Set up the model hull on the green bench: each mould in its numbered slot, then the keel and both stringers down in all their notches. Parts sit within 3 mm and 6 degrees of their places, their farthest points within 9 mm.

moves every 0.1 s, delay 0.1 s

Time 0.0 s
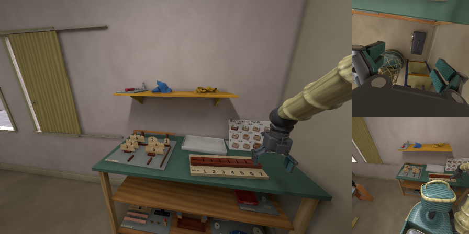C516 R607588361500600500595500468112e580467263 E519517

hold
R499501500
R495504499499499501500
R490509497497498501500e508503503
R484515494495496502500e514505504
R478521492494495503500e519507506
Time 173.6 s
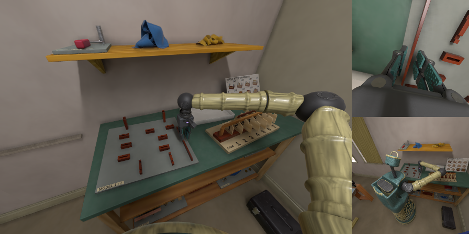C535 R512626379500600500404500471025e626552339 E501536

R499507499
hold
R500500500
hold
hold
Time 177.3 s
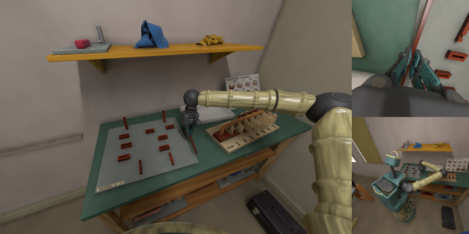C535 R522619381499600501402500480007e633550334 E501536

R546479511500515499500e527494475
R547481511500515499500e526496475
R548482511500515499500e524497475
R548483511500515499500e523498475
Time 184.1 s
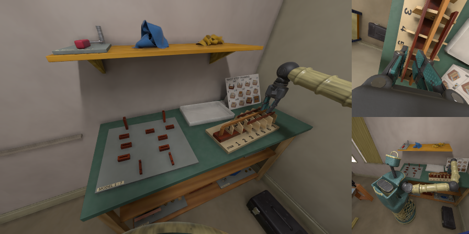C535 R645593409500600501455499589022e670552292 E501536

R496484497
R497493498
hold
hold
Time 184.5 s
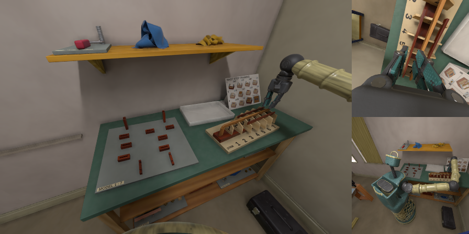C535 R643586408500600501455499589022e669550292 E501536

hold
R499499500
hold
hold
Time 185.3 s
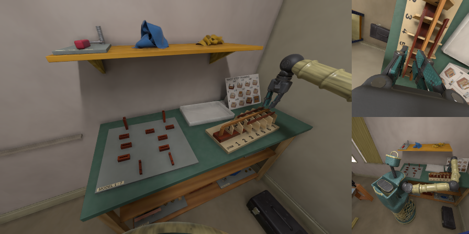C535 R643586408500600500455500589022e669550292 E501536

hold
hold
hold
hold
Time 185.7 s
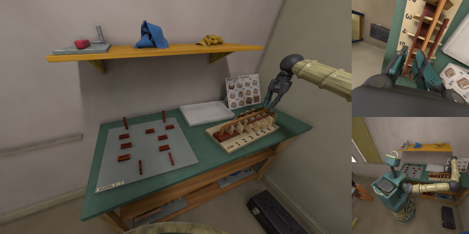C535 R643586408500600500455500589022e669550292 E501536

done
